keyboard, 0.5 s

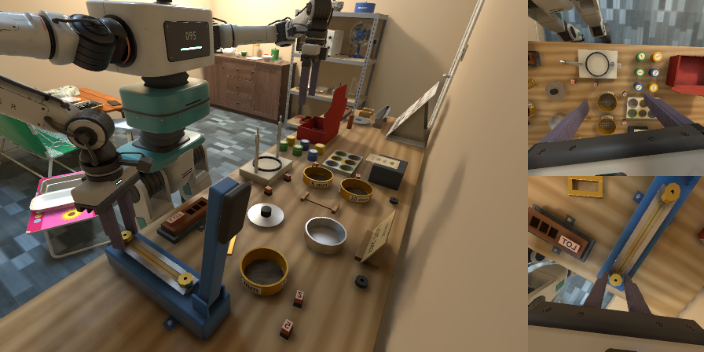R -294 443 434, 0 100 0, -18 0 -98, 37. L 165 228 927, 0 100 0, 38 0 92, 128. Base. Camera 524, 3 52 85, 100 -5 0

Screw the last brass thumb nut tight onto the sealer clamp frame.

R> e12 x14
